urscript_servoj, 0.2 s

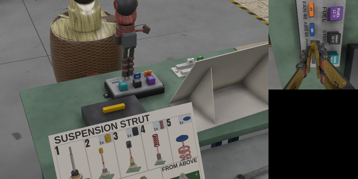R joints -10 8 29 95 0 48 91, 561 92 904, 0 0 -100, 99 15 0, 8. Torso joints 120. Camera 1930 -205 1745, -81 19 -55, 23 97 0
servoj([-0.1679, 0.1373, 0.5044, 1.6527, 0.0035, 0.8457, 1.5906])
rq_move(240)
set_torso([0.120])

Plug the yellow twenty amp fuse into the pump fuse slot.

servoj([-0.1678, 0.1407, 0.5102, 1.6555, 0.0038, 0.8341, 1.5905])
rq_move(255)
